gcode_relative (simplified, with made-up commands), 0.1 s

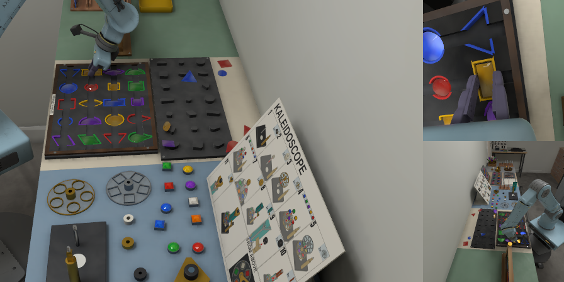R 462 12 823, -41 29 -87, 58 81 0, 22. Base. Camera -188 -1061 1672, 56 48 -68, 71 -70 8

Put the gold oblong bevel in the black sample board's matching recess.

G91 G1 X0.1 Y-0.1 Z-0.3 A0.0 B0.0 C0.0 S16.5
